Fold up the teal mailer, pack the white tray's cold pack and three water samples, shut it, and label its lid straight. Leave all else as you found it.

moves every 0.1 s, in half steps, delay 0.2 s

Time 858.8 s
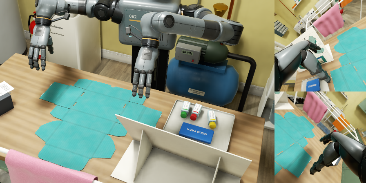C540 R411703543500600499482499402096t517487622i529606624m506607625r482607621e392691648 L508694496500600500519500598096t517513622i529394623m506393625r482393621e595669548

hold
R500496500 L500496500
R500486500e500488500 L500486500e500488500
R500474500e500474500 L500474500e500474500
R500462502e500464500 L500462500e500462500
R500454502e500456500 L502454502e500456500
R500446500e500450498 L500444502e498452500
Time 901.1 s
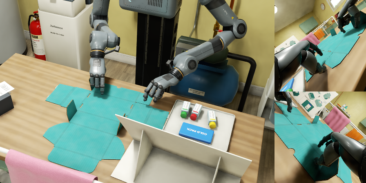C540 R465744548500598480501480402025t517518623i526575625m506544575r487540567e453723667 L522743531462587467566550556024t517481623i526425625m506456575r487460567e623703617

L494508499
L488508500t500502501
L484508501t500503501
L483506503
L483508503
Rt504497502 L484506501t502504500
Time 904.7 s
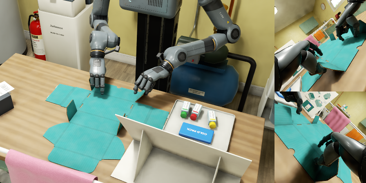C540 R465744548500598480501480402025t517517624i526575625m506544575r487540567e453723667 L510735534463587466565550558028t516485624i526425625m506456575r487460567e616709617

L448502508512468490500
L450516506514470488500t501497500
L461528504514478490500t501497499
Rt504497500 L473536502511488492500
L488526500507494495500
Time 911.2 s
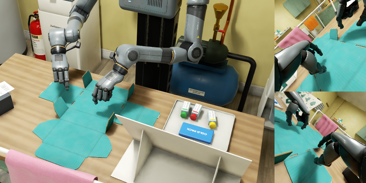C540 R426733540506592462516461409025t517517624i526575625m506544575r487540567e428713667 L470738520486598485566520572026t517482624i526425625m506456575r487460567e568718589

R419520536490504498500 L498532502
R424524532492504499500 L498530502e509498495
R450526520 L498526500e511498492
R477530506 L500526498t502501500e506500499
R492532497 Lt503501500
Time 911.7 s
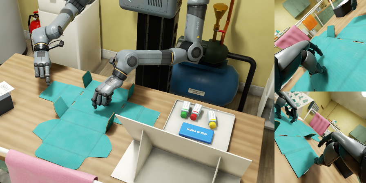C540 R404736550506589454513454412025t517517624i526575625m506544575r487540567e422706677 L469744521486598485566521572025t515482624i526425625m506456575r487460567e569718589

R499530494
R501518496 Lt504501501
Lt504502501
R498506498500500498500
Lt505502501
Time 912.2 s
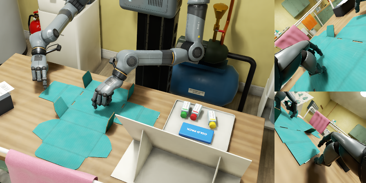C540 R401743551506588454512453413025t517518624i526575625m506544575r487540567e422706677 L469744521486598485566520572024t515481623i526425625m506456575r487460567e569718588

Lt505503501
R501506496 L498524498
R505506493
R512506490t501498500
R516506488500500500500 Lt505503502
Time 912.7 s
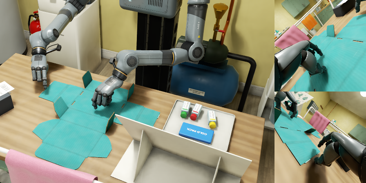C540 R402743551506588453512453413024t516518623i526575625m506544575r487540567e422706677 L470744521486598485567520572025t516482623i526425625m506456575r487460567e569718588

R518504489
R516504488
R516504490t502498501 Lt506503501
R511502492
R507498493t506501501
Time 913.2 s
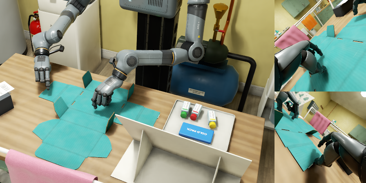C540 R405742549506588453512453413027t514516623i526575625m506544575r487540567e423708677 L469744521486598485567520572025t516482624i526425625m506456575r487460567e569717588

R507496495
R507492495t508504500 L500526500
R505490495t509505500 Lt507503501
R505488495t510507500
R509482493
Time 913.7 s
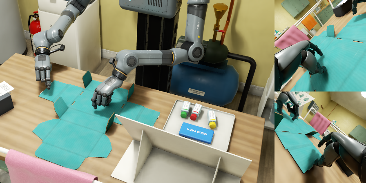C540 R406741549505588454513453413030t513513624i526575625m506544575r487540567e424708677 L469744521487598485567520572026t516483624i526425625m506456575r487460567e569717588

R514476490t510508500 Lt507503500
R518474489t511509499
R522474487t511511499
R527476486t512512499
R531480485t512512499
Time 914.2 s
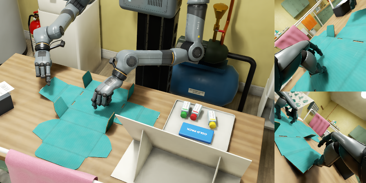C540 R407734548505589454513454412030t514513624i526575625m506544575r487540567e423707677 L469744521487598485567520572026t516483623i526425625m506456575r487460567e569717588

R533484483t513513499 Lt508502501
R529490482t513513499 L500524500500498502500
R501504492t513513499
R473522504
R458544510
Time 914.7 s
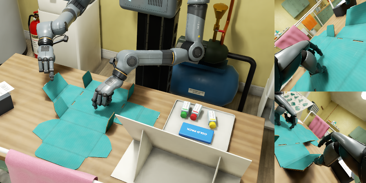C540 R412727547505589454513454412025t518518623i526575625m506544575r487540567e423708675 L470744521487598485567520572025t517481623i526425625m506456575r487460567e569717588

R460556510t504503500 Lt506504502
R472550508t494494501e505504505 L496524501
R487542504t491491501 Lt504504501
R496536499t491492501 L495526503
R503528496
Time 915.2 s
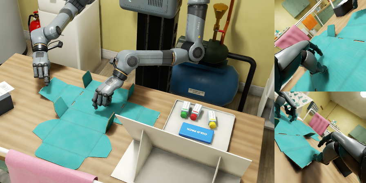C540 R404738549506588453513453413019t524524623i526575625m506544575r487540567e422706677 L470744520486598485566520572025t519482624i526425625m506456575r487460567e569718588

R509518493t497496500 Lt504504501
R513508492t498497500 Lt504504501
R514498490
R512490490 L498526500
R509484491t501498500
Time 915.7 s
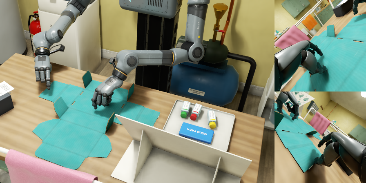C540 R406742549506588453512453413025t515518623i526575625m506544575r487540567e424708677 L469744521487598485567520572025t517482624i526425625m506456575r487460567e569718588

R511480492 Lt505504500
R516476488t501500500
R523470485502500500500t501502500
R527468484504500501500
R529464482506500501500
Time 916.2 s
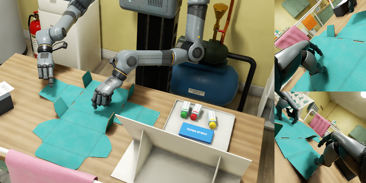C540 R411736547506588454512453412027t516516624i526575625m506544575r487540567e425709676 L469744521487598485567520572026t517483623i526425625m506456575r487460567e569718588

R531464481508500499500
R534466479510500500500
R538470478510500502500
R540474476512500502500
R540478476516500503500 Lt506503502
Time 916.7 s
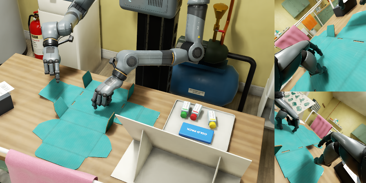C540 R420726543505591460512459410025t517517624i526575625m506544575r487540567e426711670 L469744521487598485567520572026t517483623i526425625m506456575r487460567e569718588

R543482474516500503500
R545486473516500503500
R543490474518500501500 Lt506503501
R525496484
R507500493504500501500
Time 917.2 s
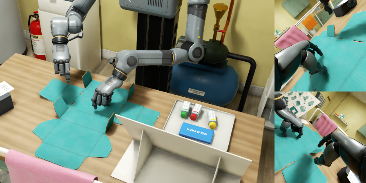C540 R432720537503596473513472405025t517518624i526575625m506544575r487540567e425712658 L469744521487598485567520572026t517482624i526425625m506456575r487460567e569718588

R498504498 Lt505503500
hold
hold
hold
R495504495
R495506493 Lt504502501
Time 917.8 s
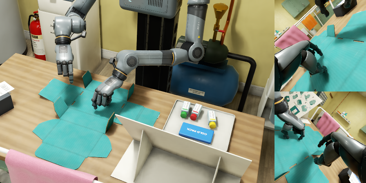C540 R434720536503597476513476404025t517518624i526575625m506544575r487540567e425711654 L470744520487598485567520572026t517483623i526425625m506456575r487460567e569718588

R495506493
hold
hold
R466486511494500499500e497498520
R435474526488500498500e488492539
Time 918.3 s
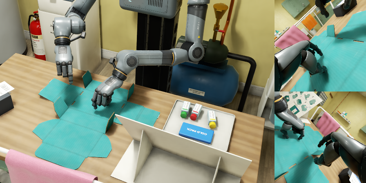C540 R434720536503597476513476404025t517518624i526575625m506544575r487540567e425711653 L469744521487598485567520572026t517483624i526425625m506456575r487460567e569718588

R418488533488500498500e486490552
R413510535488500496500 L498526502
R411522535488500496500
R416528533488500498500
R431550527486500498500
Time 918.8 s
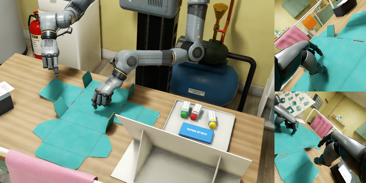C540 R416718543505594466512466407025t517518624i526575625m506544575r487540567e422710664 L469744521487598485567520572026t517482624i526425625m506456575r487460567e569718588

R450572520486500498500
R468582513488500498500 Lt505503501
R481580507490500498500
R489562502
R496542497
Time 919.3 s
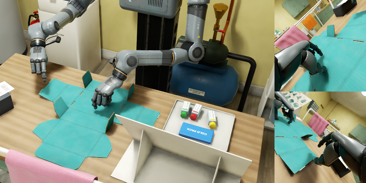C540 R402733550506589455512455412025t517518624i526575625m506544575r487540567e424709675 L469744521487598485567520572026t517482624i526425625m506456575r487460567e569718588

R499532496
R501530496500500500500
R501520496
hold
hold
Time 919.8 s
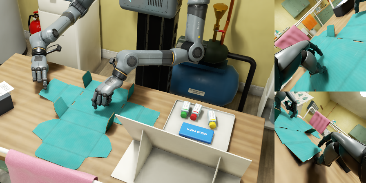C540 R402743550506588453512453413024t517519623i526575625m506544575r487540567e426710675 L470744521487598485567520572025t517482624i526425625m506456575r487460567e569718588

Rt500497501
hold
R505508495 Lt506504501
R509506491t500496500
R514506490t501496500
R514508490
R516508490t502496500
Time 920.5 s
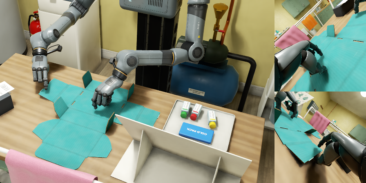C540 R403743549506588453512453413024t516519624i526575625m506544575r487540567e427711675 L470744521487598485567520572025t517482624i526425625m506456575r487460567e569718588

R513506492
R509502493
R507500495t504498501
R505496497
R503492496t505501501
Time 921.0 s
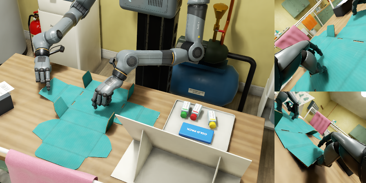C540 R406742548506588453512453413027t514516623i526575625m506544575r487540567e428712674 L469744521487598485567520572026t517483624i526425625m506456575r487460567e569718588

R503492496e508506499
R503490496t505502500 Lt506504500
R507484495t505503500
R509478493
R513474492t504502500
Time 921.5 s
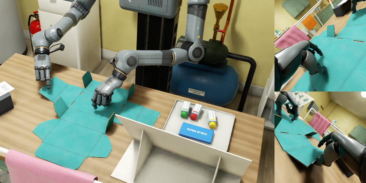C540 R406740548506588453513453413028t516515624i526575625m506544575r487540567e428712674 L469744521487598485567520572026t517483624i526425625m506456575r487460567e569718588

R516474490t503502500 Lt506503501
R518476491
R518478489t501501500
R520480487 Lt505503502
R516484490t500501500
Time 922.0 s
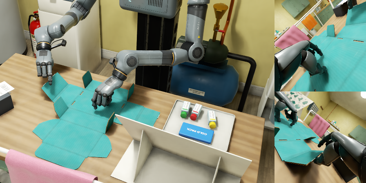C540 R410733547506588453512453413025t519518624i526575625m506544575r487540567e428712674 L470744520487598485567520572026t517483623i526425625m506456575r487460567e569718588

R488496502
R460510512t499500500
R451532516
R457548513
R473550506t499500500
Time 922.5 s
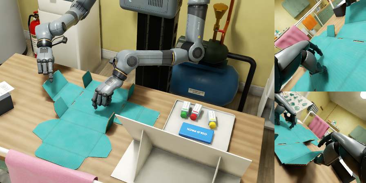C540 R409730547506588454512453413025t519518624i526575625m506544575r487540567e427712674 L470744521486598485567520572025t517482624i526425625m506456575r487460567e569718588

R488544500
R498538498
R505530495
R509518493 Lt505504500
R511504492
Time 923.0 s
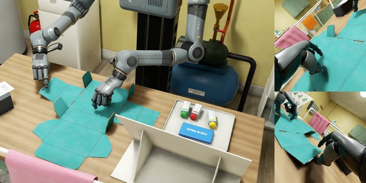C540 R404741549506588453512453413025t517518624i526575625m506544575r487540567e427711675 L470744521487598485567520572025t517482624i526425625m506456575r487460567e569718588

R511496492t500499500
R511488492
R514484490
R516482490
R520476489 Lt505503501
